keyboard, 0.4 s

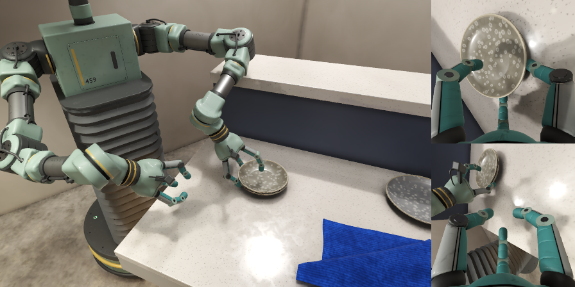R -111 529 555, 61 66 44, -55 75 -36, 40, tips 0 -28 147, 24 14 147, -24 14 147. L 81 619 701, 53 84 -13, -62 27 -74, 81, tips 0 49 147, 41 -24 147, -43 -24 147. Camera 653, -2 58 81, 100 3 0

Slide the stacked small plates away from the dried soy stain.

L> d53 s15 q3 x3 thumb 0 0 -1 middle 1 0 0
